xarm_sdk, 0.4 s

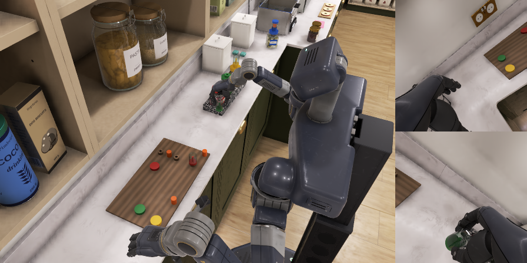R 452 -314 156, 0 0 -100, 100 -8 0, 27, tips 15 26 124, 24 68 126, 7 68 125, -10 42 56, -22 42 51. L 299 457 259, 0 0 -100, -100 0 0, 96, tips 15 12 123, 21 -106 124, 4 -106 125, -13 -107 122, -28 -104 102. Base. Camera 37 760 1047, 32 -66 -68, -90 -44 0
right.set_servo_cartesian([451.7, -313.6, 156.1, 179.9, -0.3, 85.6])
right.set_gripper_position(235)
right.move_thumb(14.8, 26.2, 124.0)
right.move_index(23.9, 67.7, 125.6)
right.move_middle(6.7, 67.8, 125.2)
right.move_ring(-10.4, 42.4, 56.1)
right.move_little(-22.1, 42.3, 50.9)
left.set_servo_cartesian([298.8, 457.1, 259.3, 179.8, -0.1, -90.0])
left.set_gripper_position(850)
left.move_thumb(15.1, 12.0, 123.1)
left.move_index(21.1, -105.7, 124.2)
left.move_middle(4.0, -106.2, 125.3)
left.move_ring(-12.5, -106.9, 121.5)
left.move_little(-28.1, -104.4, 102.2)
base.move(0.0, 0.0, 0.0)

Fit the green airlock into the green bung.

right.set_servo_cartesian([464.4, -407.4, 175.3, 180.2, 0.3, 80.4])
right.set_gripper_position(104)
right.move_thumb(15.9, 40.4, 120.4)
right.move_index(22.8, 60.3, 124.1)
right.move_middle(6.1, 62.3, 123.6)
right.move_ring(-10.6, 42.6, 56.0)
right.move_little(-21.7, 42.3, 50.8)
left.set_servo_cartesian([298.8, 457.2, 259.2, 179.8, -0.1, -90.0])
